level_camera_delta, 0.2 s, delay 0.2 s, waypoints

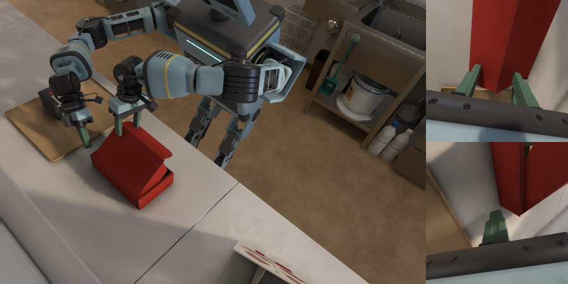R -318 832 666, 32 81 -50, 67 -56 -49, 0. L -179 740 675, -9 99 -11, -67 -14 -73, 57. Base. Camera 890, 10 75 65, 99 -13 0

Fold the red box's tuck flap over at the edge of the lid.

R532517434507499489500 L500501499500499501499 B500500500
